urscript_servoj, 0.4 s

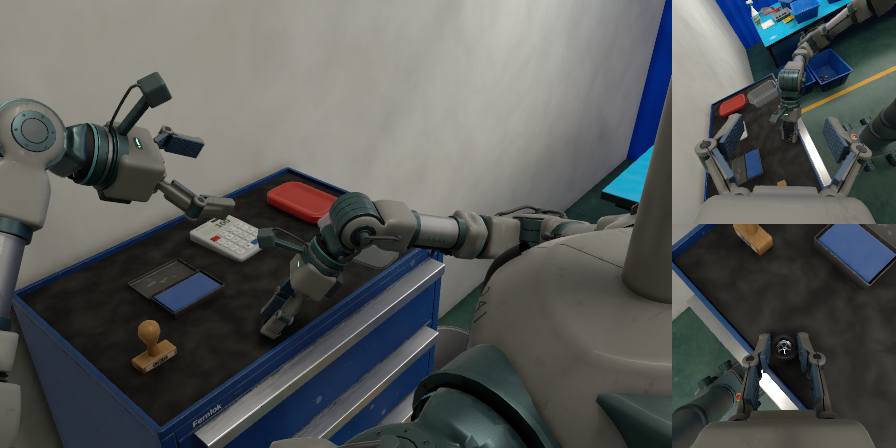R joints 53 30 -59 110 -126 71 12, 512 -9 990, 37 49 -79, 80 -60 0, 34. L joints 73 41 -38 99 121 -80 124, 462 91 1293, -7 -89 -46, -91 24 -33, 96. Torso joints 423. Base. Camera -125 427 1621, 64 -58 -51, -68 -74 -1
servoj([0.9314, 0.5299, -1.0220, 1.9133, -2.2002, 1.2445, 0.2179]) # right
rq_move(165) # right
servoj([1.2807, 0.7190, -0.6697, 1.7288, 2.1124, -1.4041, 2.1666]) # left
rq_move(0) # left
set_torso([0.423])
set_base([0.000, 0.000, 0.0000])

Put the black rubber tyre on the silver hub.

servoj([0.8437, 0.5758, -1.0000, 1.9476, -2.2565, 1.1009, 0.2029]) # right
rq_move(255) # right
servoj([1.2818, 0.7166, -0.6707, 1.7225, 2.1123, -1.4063, 2.1640]) # left
set_base([0.000, 0.000, -0.0003])
